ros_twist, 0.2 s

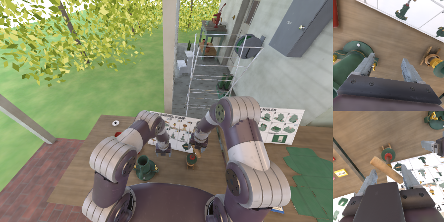R 390 -144 253, 0 0 -100, 20 98 0, 70. L 392 60 125, 0 0 -100, 6 -100 0, 75. Base. Camera 23 7 957, 69 6 -72, 9 -100 0

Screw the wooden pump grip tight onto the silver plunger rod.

right_twist: {linear: {x: 0.002, y: 0.000, z: -0.042}, angular: {x: -0.01, y: 0.03, z: 0.34}}
right_gripper: {position: 0.070}
left_twist: {linear: {x: 0.000, y: 0.000, z: 0.000}, angular: {x: 0.00, y: 0.00, z: 0.00}}
left_gripper: {position: 0.075}
cmd_vel: {linear: {x: 0.000, y: 0.000}, angular: {z: 0.00}}
